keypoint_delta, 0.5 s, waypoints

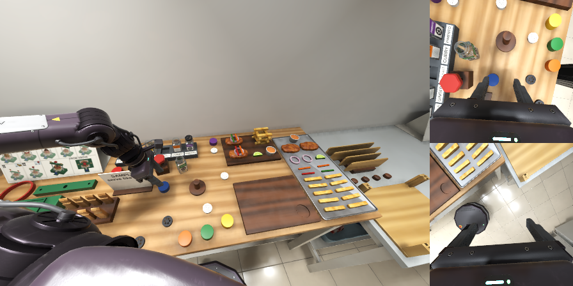R 581 351 34, 0 100 0, 94 0 -34, 110. L -214 482 304, 29 96 7, 25 0 -97, 54. Base. Head 20 44. Camera 620, 0 70 71, 100 0 0

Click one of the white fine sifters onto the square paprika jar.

R501501500500499500500499500 L641539455480509511424510483
